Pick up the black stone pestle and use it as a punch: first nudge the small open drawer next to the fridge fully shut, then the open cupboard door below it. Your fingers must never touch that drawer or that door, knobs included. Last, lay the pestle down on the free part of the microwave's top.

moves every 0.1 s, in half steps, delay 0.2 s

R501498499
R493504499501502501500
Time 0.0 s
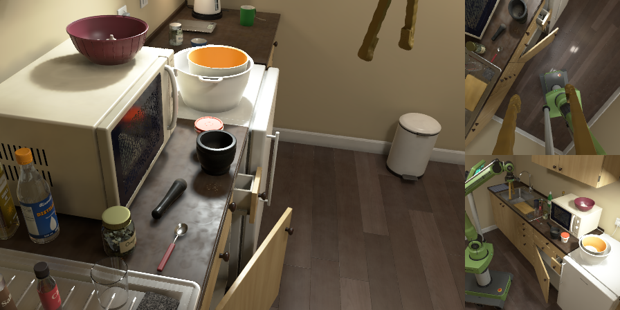C534 R571566434500600500582500557096e678558364

R480514504503506500496
R464526510504512501500
R443538518507516501497
R432548524509520502500
R422556526509524502497
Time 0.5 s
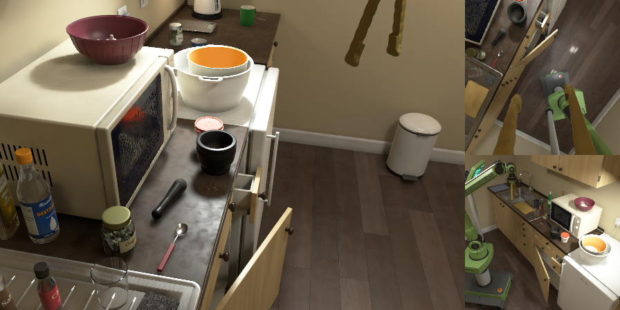C534 R565571436499600502586499551091e677557366

R419560529510526501500
R418560527511524502496
R416558526510524504500
R419558526510524504497
R416560529511524502500
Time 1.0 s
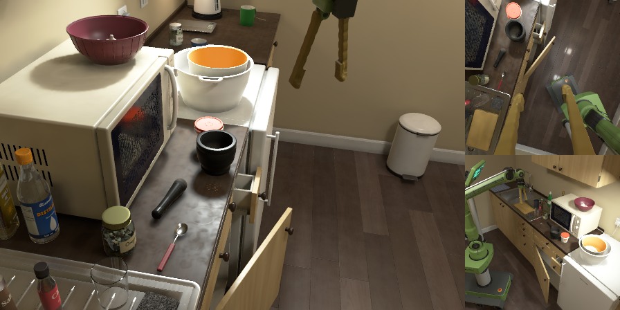C534 R543587444500599511595496531082e667556372

R419558529511526502497
R418558527510526504500
R418558527510524504497
R419558529510524504500
R418558527510524504496
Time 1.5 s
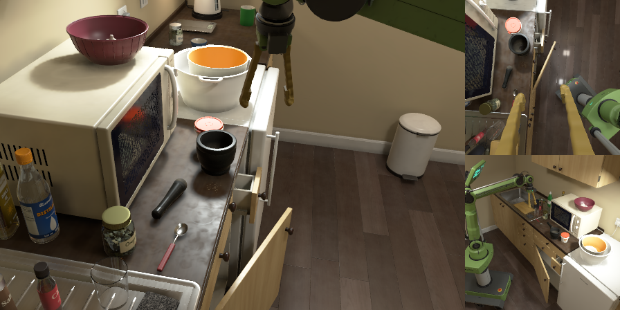C534 R520603452502598520600496507075e651556380

R419558529510524504500
R419560526511524502497
R420560527511524502500
R422564526510526504497
R427568525510526504500
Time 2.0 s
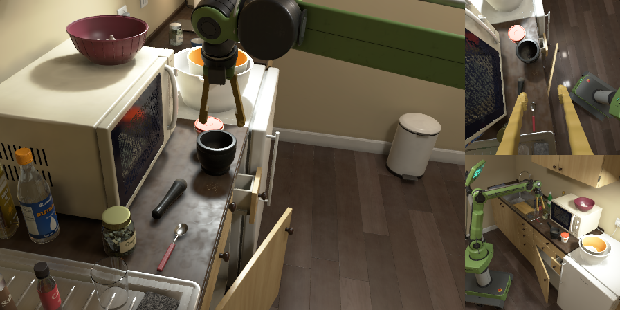C534 R498620460506596529599499484066e630560387

R430574523511526502500
R437580518509520502500
R444584516506514503500
R451588515
R455594513501502501500
